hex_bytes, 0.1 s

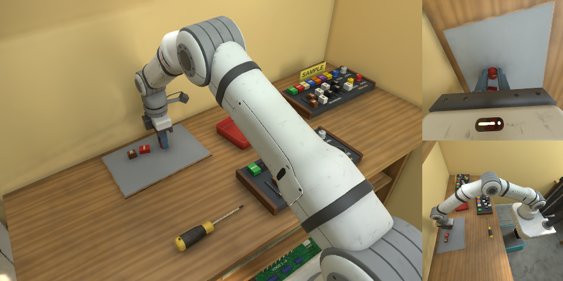R -191 666 759, 0 100 0, 45 0 -89, 20. Base. Camera 1541, -4 66 75, 100 6 0

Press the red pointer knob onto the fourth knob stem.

7F78067AC800800800FF3800800800
